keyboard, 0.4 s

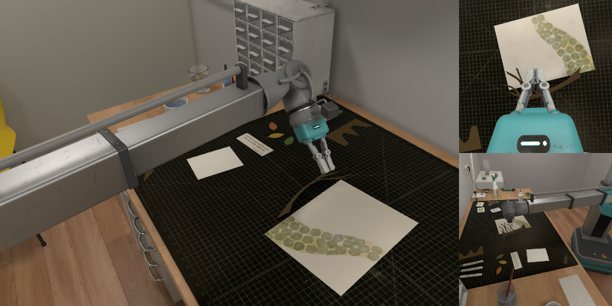R 162 491 614, 31 74 -60, -89 0 -46, 1. Camera 589, -5 58 81, 100 8 0

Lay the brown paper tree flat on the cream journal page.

> d21 f20 s41 i9 j4 x1
